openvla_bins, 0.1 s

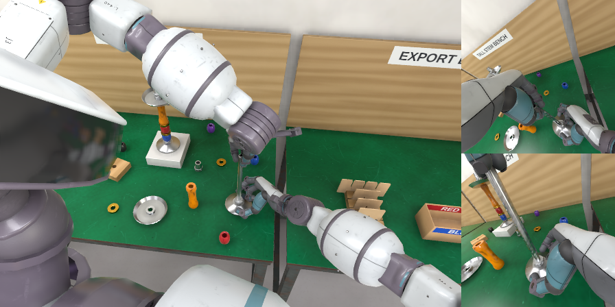R 25 157 1014, -78 42 47, 3 -72 69, 37, tips 23 19 142, 22 98 144, 9 54 93. L 32 15 857, -1 69 73, 30 70 -65, 1, tips 23 -47 153, 33 -67 154, 8 -70 154. Base. Camera 865, 1 -69 -73

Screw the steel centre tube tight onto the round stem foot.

128 128 128 128 128 128 74 128 128 128 127 128 128 128 128 128 128 128 128 127 154 156 0 128 128 128 128 128 128 128 128 128 128 128 128
